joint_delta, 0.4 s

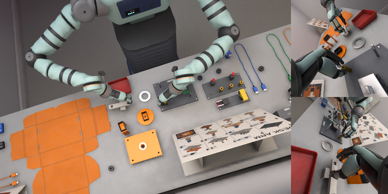R joints 41 75 -44 123 91 -55 10, 426 -206 65, -1 0 -100, 54 84 0, 42, tips 13 12 105, 20 67 106, 5 67 106. L joints 62 33 -53 96 86 -71 9, 493 -16 54, 2 -2 -100, -27 96 -2, 15, tips 13 -26 104, 20 -53 105, 5 -53 105. Torso joints 209. Base. Camera 854 -46 1124, -36 -5 -93, 26 95 -15

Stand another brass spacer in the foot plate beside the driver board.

R501500500500499499501501i500500500m500501500 L510605539566594465505510t500505500i500495500m500495500
